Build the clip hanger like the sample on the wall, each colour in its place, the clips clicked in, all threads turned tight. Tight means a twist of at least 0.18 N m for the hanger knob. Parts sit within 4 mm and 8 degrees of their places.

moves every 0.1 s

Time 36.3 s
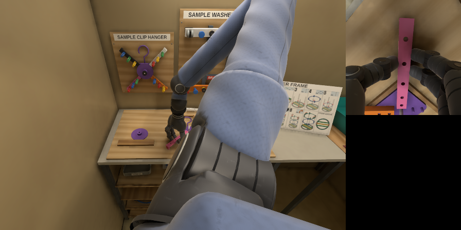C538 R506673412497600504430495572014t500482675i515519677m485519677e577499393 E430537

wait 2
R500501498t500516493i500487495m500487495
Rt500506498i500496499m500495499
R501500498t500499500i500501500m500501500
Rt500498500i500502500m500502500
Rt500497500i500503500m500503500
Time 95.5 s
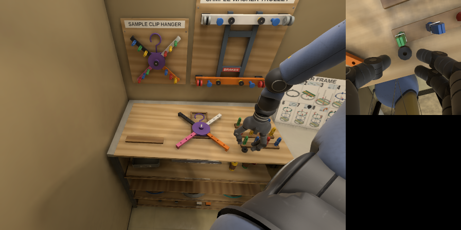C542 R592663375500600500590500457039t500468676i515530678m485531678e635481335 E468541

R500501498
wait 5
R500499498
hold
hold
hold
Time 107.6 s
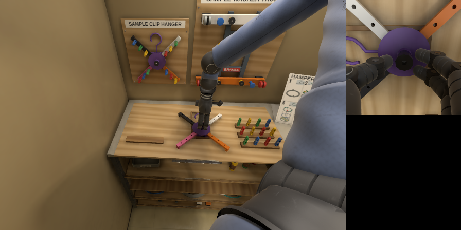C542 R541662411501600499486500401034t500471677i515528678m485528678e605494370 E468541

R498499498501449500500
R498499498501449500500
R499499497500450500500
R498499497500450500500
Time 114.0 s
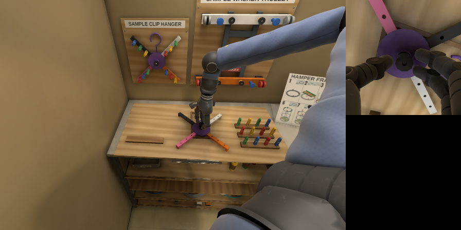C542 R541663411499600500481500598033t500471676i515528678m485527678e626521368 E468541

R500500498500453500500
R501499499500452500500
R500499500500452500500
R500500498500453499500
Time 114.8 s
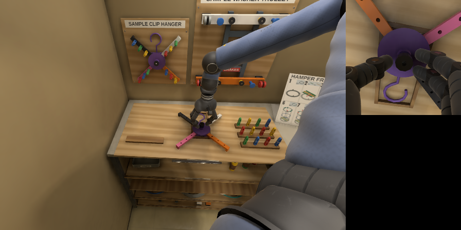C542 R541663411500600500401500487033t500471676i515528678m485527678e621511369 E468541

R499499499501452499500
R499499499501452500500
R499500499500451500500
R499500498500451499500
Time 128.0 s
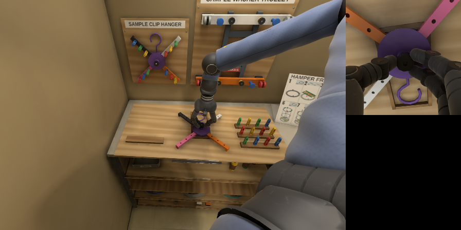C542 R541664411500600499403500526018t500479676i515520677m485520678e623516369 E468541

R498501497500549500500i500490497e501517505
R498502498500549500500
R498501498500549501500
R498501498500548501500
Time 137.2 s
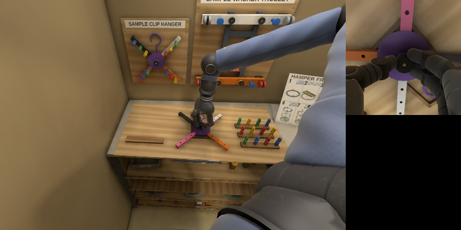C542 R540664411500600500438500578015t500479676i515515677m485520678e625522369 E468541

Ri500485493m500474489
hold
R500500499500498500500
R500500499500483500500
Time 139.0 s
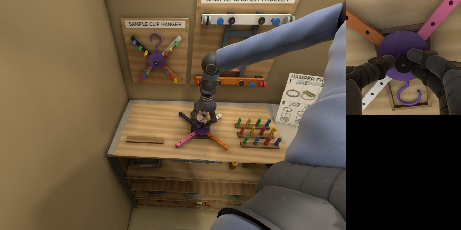C542 R541664411500600499404500527022t500475676i515515676m485524678e624519369 E468541

R500489499t500493501i500517502
R501482498501499500500t500499500i500507501
R504476498500498500500t500501500i500500501
R512474499500495499500i500498500e512502492
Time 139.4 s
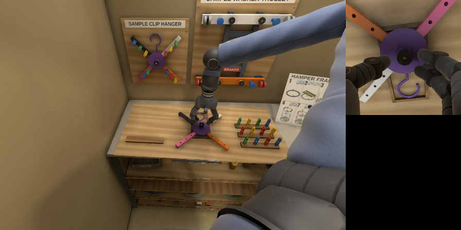C542 R542657411499600500403500525040t500468676i515532678m485530678e628517366 E468541

R520476501500491499500t500503500i500497500m500496500
R531481503500486500500t500509500i500495500m500495500
R541486504500482500500t500504500i500495500m500495500
R545493504500480499500t500504500i500495500m500495500
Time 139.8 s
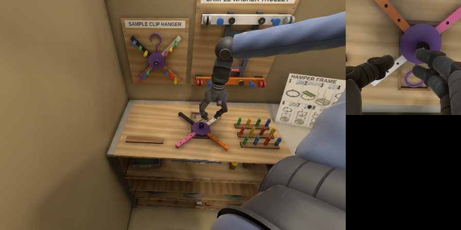C542 R554649413499600500400499505029t500474676i515527678m485526678e641524355 E468541

R547497505500479499500t500503500i500495500m500495500
R538499503500483499500t500501500i500499500m500499500e519529486
R524500501500490499500t500507498i500494498m500495498e507516495
R513500499500494498500t500501500i500498500m500499500e500503501
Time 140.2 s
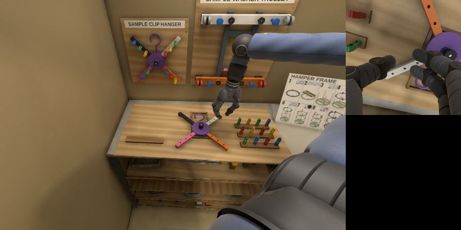C542 R568648415498600500402498482024t500476676i515523678m485522678e652538346 E468541

R509499498500496498500t500505499i500495499m500495499e496499504
R509499498500496499500t500510496i500492497m500491497
R510500498500496499500t500501500i500499500m500499500
R511499498500496499500t500495502i500503501m500504501
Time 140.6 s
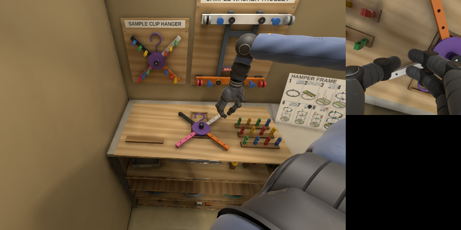C542 R573648415499600500403499474008t500485673i515516676m485515676e655543344 E468541

R510499498499497500500i500505502m500506502
R509499497499497500500e499494501
R510499496499496499500e496484503
R511499496500496499500e496480502
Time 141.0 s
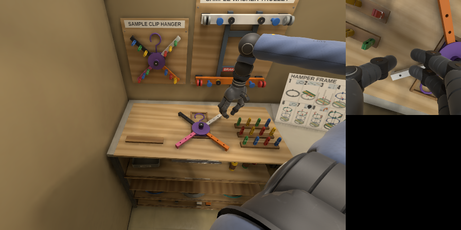C542 R577648416500600498405499468020t500478676i515521678m485521678e656547343 E468541

R512499496500496499500e499486500
R512498497500496500500e501488498
R512499497500496500500e501486498
R513498497501495500500e501489497
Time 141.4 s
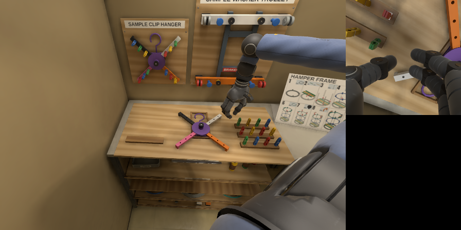C542 R581648416500600498407499463020t500478676i515521678m485521678e657543341 E468541

R513498497501494500500e501499498
R513499498500494500500
R512499500500495500500
R511500500501495501500
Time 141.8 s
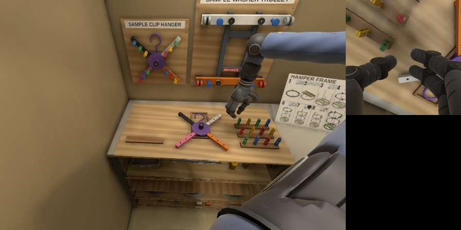C542 R587648417500600498411499455020t500478676i515521678m485521678e658534338 E468541

R511499500501494500500
R511498500501494500500
R511499500500495500500
R513499500500494500500
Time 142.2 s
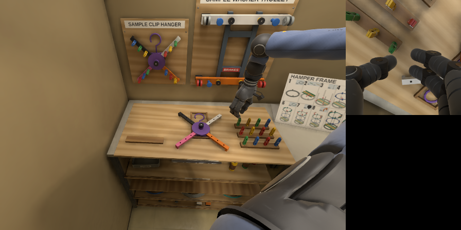C542 R591648417500600499414499449020t500478676i515521678m485521678e658527336 E468541

R523502501500489500500
R536504503500483500500e496484499
R538504504501483500500e495487501
R530504503501486500500e497499504
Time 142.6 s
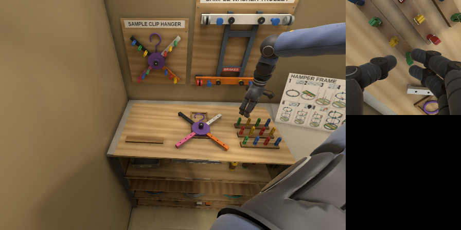C542 R605650419500600498427498432020t500478676i515521678m485521678e657516332 E468541

R518505501501491500500e499511507
R510506500501495500500e499517510
hold
R500500498
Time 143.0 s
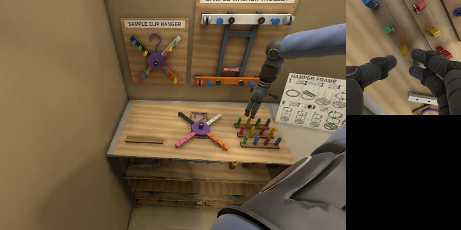C542 R610652420499600498434498425020t500478676i515521678m485521678e656514331 E468541

hold
hold
R499505499
R498511499
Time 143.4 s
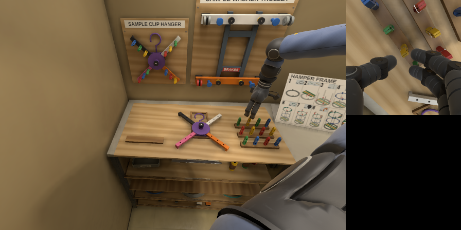C542 R610653420500600499434499425020t500478676i515521678m485521678e657514332 E468541

R498519499
R498524499500501500500t500504500i500497500m500497500
R498522499i500496500m500496500
R499514499t500504500m500496500
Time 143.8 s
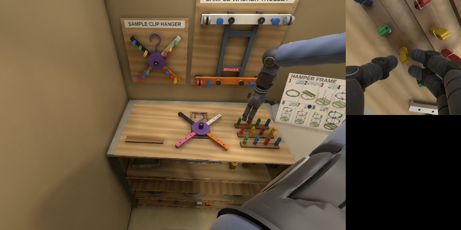C542 R610662420499600498433498426016t500480676i515519678m485519678e657521334 E468541

R499506498t500504500i500496500m500496500
Rt500504500i500496500m500496500
Rt500504500i500496500m500496500
Rt500504500i500496500m500496500
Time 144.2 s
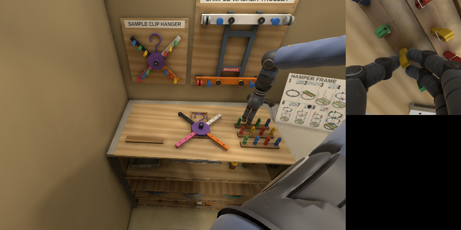C542 R610664420499600498433498426007t500485676i515515678m485514678e657522335 E468541

R500495499t500499500i500501500m500496500
R500490499t500499500i500501500m500496500
R499481498m500496500
R498474498t500506498i500496499m500497499
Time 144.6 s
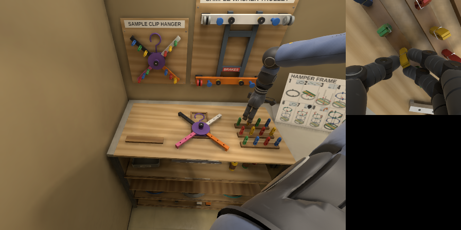C542 R609660420499600498433498426005t500484677i515515678m485510678e657519334 E468541

R494469499500501500500t500518492i500486495m500488495
R488468500499503500500t500529484i500477489m500480489
R478472501499506500500t500529483i500473487m500480489
R471479502498508500500i500471486m500484491
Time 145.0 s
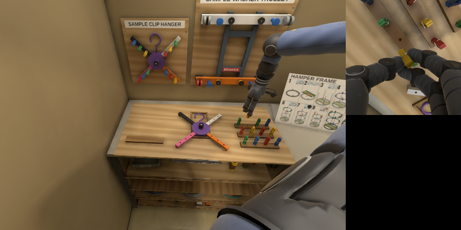C542 R605648421499600498429498429000t500491674i515515678m485501674e656516333 E468541

R472488501498507500500t500526485
R478494501499506500500
R481497499499505500500
R482497498499505500500e495533519
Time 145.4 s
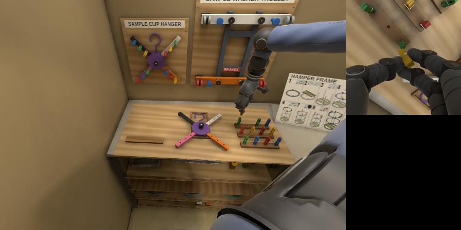C542 R594644422499600496423497437000t500491674i515515678m485500674e656524338 E468541

R483498498499505500500e492523519
R482498499499505501500e487508520
R479498499499506501500e482493521
R477499500499506501500e478482522
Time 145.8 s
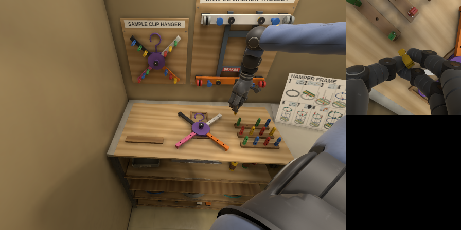C542 R586644423498600494418495444000t500491674i515515678m485500674e653528343 E468541

R477499500499506501500e474474523
R478499500500506501500t500525486i500470485e472472522
R473499500500508501500e467470524
R462499502499511501500e456463530
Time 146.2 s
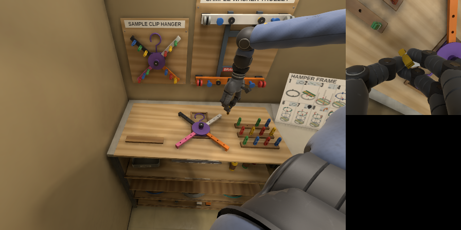C542 R577644424498600494413495451000t500491674i515515678m485500674e644515349 E468541

R452499503498513502500e450469535
R445499503498515502500e451479535
R444500503498516503500e456492533
R445500504498516503500
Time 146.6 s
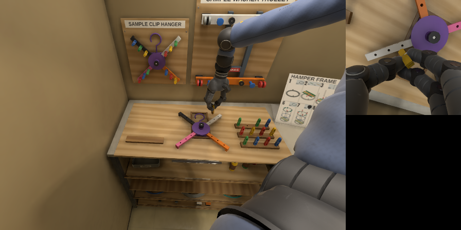C542 R554644426495599491404493473000t500491674i515515678m485500674e626503361 E468541

R447501503498515503500
R453505503499514503500
R462508502499512503500
R472510501500508502500
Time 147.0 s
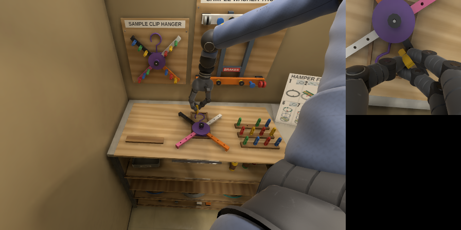C542 R534647428490599490401490493000t500491674i515515678m485500674e614503370 E468541

R481510501500505502500
R489510500500503502500
R496508499
hold
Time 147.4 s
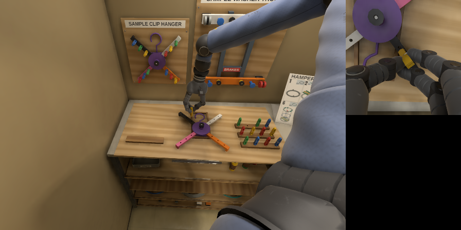C542 R528651429489599490401488498000t500491674i515515678m485500674e610505373 E468541

R500500498
Rt500524487i500469484
hold
hold
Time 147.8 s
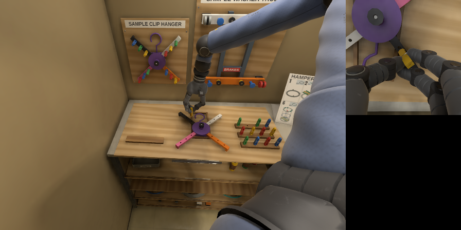C542 R528651429488599491401488498000t500491674i515515678m485500674e611506373 E468541

R500500498
hold
R501499498
hold
hold
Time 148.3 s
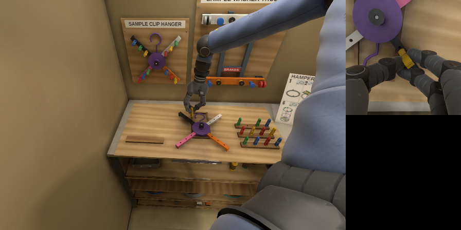C542 R529652429488599491401488498000t500491674i515515678m485500674e611506372 E468541

R499500498
R501504498502501502500
R502508497503501504500
R504514495504501505500
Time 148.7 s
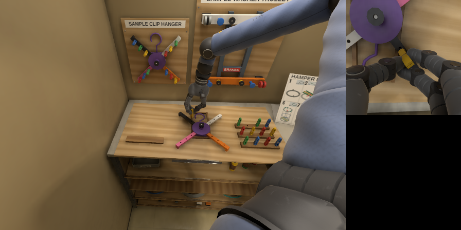C542 R529654428485599493401485498000t500491674i515515678m485500674e615508371 E468541

R503517496504501505500
R501519497503501503500
R499518498
R499516498
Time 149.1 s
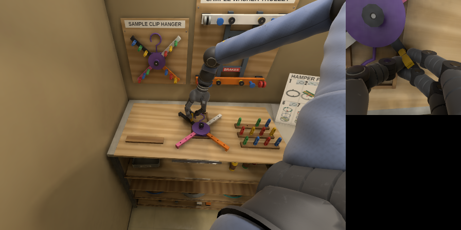C542 R530662428481598497402481499000t500491674i515514678m485500674e619514371 E468541

R499514499
R500514498t500523488i500468483
R501515498t500527484i500473488
hold
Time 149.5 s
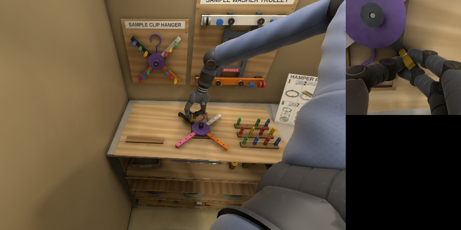C542 R530664429480598497402480499000t500492673i515515677m485500674e618516373 E468541

R500514499
hold
hold
R500508498
R500503498
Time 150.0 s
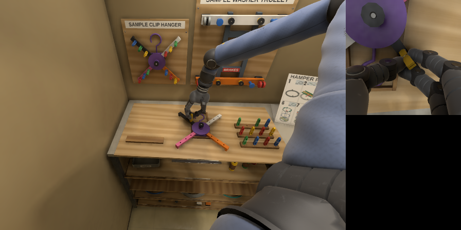C542 R530664429480598497402480499000t500493673i515516677m485500674e618516373 E468541

R499499498
R499496498
R499496498
hold
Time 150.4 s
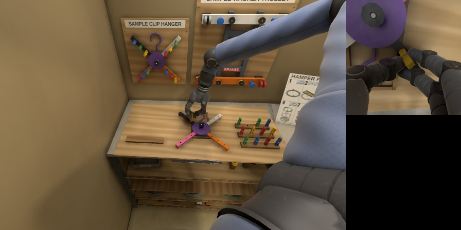C542 R530663428481598497402481499000t500492673i515516678m485500674e619515371 E468541

hold
R499495498
R499493498
R499494499
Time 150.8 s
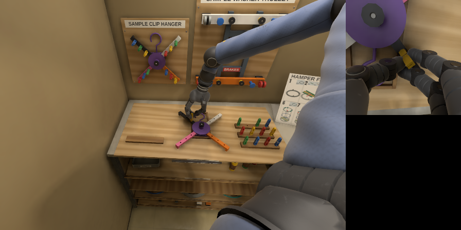C542 R530661428481598497402481499000t500492673i515516678m485500674e619514371 E468541

hold
hold
hold
R500504498t500514493i500485494m500492496
R500507498t500499500i500499500m500499500
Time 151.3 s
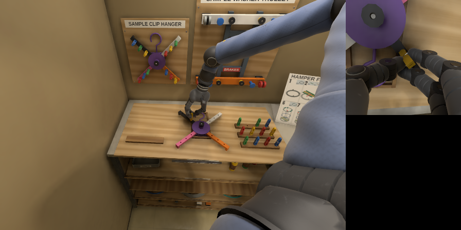C542 R530662428481598497402481499000t500492673i515516678m485500674e619514371 E468541

R500506498t500498500i500501500m500501500
R500506498t500497500i500502500m500502500
R499504498t500497500i500503500m500504500
R498500498t500492501i500507499m500513501
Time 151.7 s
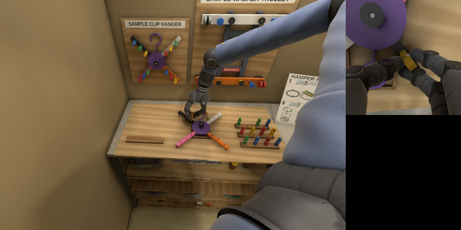C542 R530663428481598497402481499000t500489674i515519679m485503674e618515371 E468541

R498495497t500489502i500509499m500517503
R499489497t500490502i500504499m500515503
R500482495i500499500m500510503
R501477492t500496501i500498500
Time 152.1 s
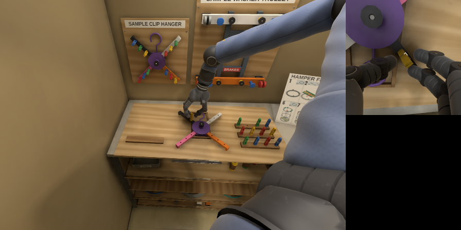C542 R529659428481598497402481499022t500478676i515525678m485520677e620513370 E468541

R506476489500498500500m500503501
R513477487500495499500t500501501i500497500m500500501
R523482486500491498500t500503499i500497499m500497499e512502492
R533488487500487497500t500501500i500498500m500499500
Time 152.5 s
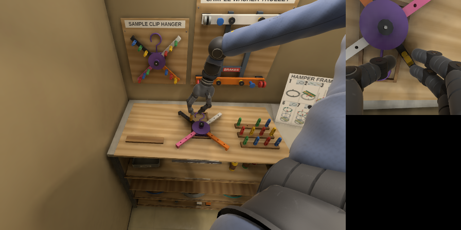C542 R533650424481598497402481493022t500477677i515522678m485522678e628511363 E468541

R545495491500484496500
R553498495501481495500
R558499498502479495500
R559499499502479495500
